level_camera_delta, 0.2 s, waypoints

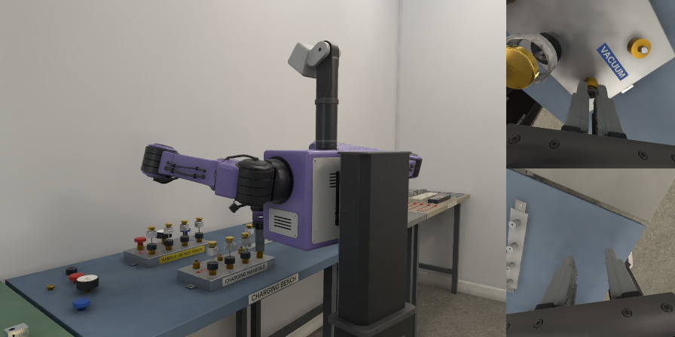R 274 224 1524, 0 100 0, 99 0 -16, 38. L 23 334 1209, 0 100 0, 1 0 100, 11. Base. Camera 405, 0 6 100, 100 0 0

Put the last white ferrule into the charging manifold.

R500500500 L500500500500500500527 B500500500
